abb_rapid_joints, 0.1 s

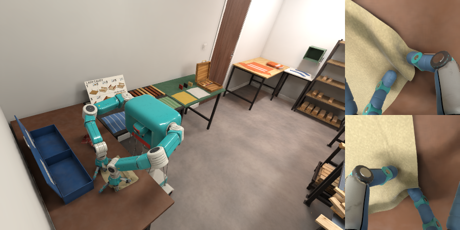R joints 93 23 -93 83 -85 71 -35, 447 -13 12, -1 -1 -100, 39 -92 0, 23, tips 0 -17 123, 96 0 109, 0 19 123, -93 0 111. L joints 101 44 -111 98 102 -56 -42, 465 163 12, 0 0 -100, 32 95 0, 23, tips 0 16 123, 96 0 108, 0 -20 123, -96 0 108. Torso joints 382. Base. Camera 868 783 1116, -68 -47 -56, -65 75 15
T_ROB_R: MoveAbsJ [93.2,22.6,-92.6,83.4,-85.4,71.2,-35.0], vmax, fine, tool0;
T_ROB_R: g_MoveTo 22.8;
T_ROB_R: Set_thumb [0.0,-17.4,123.0];
T_ROB_R: Set_index [95.9,0.0,108.9];
T_ROB_R: Set_middle [0.0,18.7,122.7];
T_ROB_R: Set_ring [-93.1,0.0,111.3];
T_ROB_L: MoveAbsJ [100.5,43.9,-111.0,97.7,101.8,-55.9,-42.0], vmax, fine, tool0;
T_ROB_L: g_MoveTo 22.8;
T_ROB_L: Set_thumb [0.0,16.0,122.7];
T_ROB_L: Set_index [96.3,0.0,108.2];
T_ROB_L: Set_middle [0.0,-20.2,122.6];
T_ROB_L: Set_ring [-96.3,0.0,108.2];
Set_torso [382.1];
Set_base [0.0,0.0,0.0];

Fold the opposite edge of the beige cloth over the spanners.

T_ROB_R: MoveAbsJ [93.0,22.0,-92.9,83.0,-85.5,71.2,-34.9], vmax, fine, tool0;
T_ROB_R: g_MoveTo 15.4;
T_ROB_R: Set_thumb [0.0,-13.8,123.0];
T_ROB_R: Set_index [96.6,0.0,108.5];
T_ROB_R: Set_middle [0.0,14.7,122.7];
T_ROB_R: Set_ring [-96.0,0.0,108.8];
T_ROB_L: MoveAbsJ [100.1,43.4,-111.0,97.3,101.8,-55.8,-42.0], vmax, fine, tool0;
T_ROB_L: g_MoveTo 15.6;
T_ROB_L: Set_thumb [0.0,12.0,122.7];
T_ROB_L: Set_index [96.6,0.0,107.9];
T_ROB_L: Set_middle [0.0,-16.1,122.6];
T_ROB_L: Set_ring [-96.6,0.0,107.9];
